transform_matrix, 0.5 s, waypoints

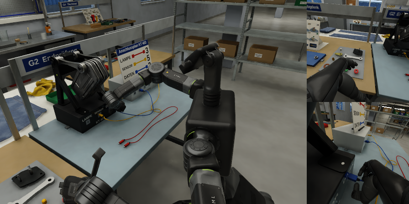R 602 -239 45, 43 -15 -89, -29 -96 2, 11, tips 17 28 107, 17 66 108, 6 43 75, -10 40 66, -22 40 59. L 380 371 170, 11 -64 -76, -98 -17 0, 96, tips 15 12 123, 21 -106 124, 4 -106 125, -13 -107 122, -28 -104 102. Base. Camera 20 753 757, 27 -82 -50, -95 -31 0
right matrix: 0.856 -0.287 0.430 0.602 -0.246 -0.958 -0.150 -0.239 0.455 0.023 -0.890 0.045; gripper: 0.011; thumb: 0.017 0.028 0.107; index: 0.017 0.066 0.108; middle: 0.006 0.043 0.075; ring: -0.010 0.040 0.066; little: -0.022 0.040 0.059
left matrix: 0.132 -0.985 0.111 0.380 -0.753 -0.173 -0.635 0.371 0.645 0.000 -0.764 0.170; gripper: 0.096; thumb: 0.015 0.012 0.123; index: 0.021 -0.106 0.124; middle: 0.004 -0.106 0.125; ring: -0.013 -0.107 0.122; little: -0.028 -0.104 0.102
base: 0.000 0.000 0.000

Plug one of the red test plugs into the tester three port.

right matrix: 0.857 0.044 0.514 0.539 0.034 -0.999 0.030 -0.209 0.515 -0.009 -0.857 0.078; index: 0.017 0.065 0.108; middle: 0.006 0.044 0.075; ring: -0.010 0.041 0.065; little: -0.022 0.039 0.060
left matrix: 0.132 -0.985 0.112 0.380 -0.753 -0.173 -0.634 0.371 0.644 -0.001 -0.765 0.171
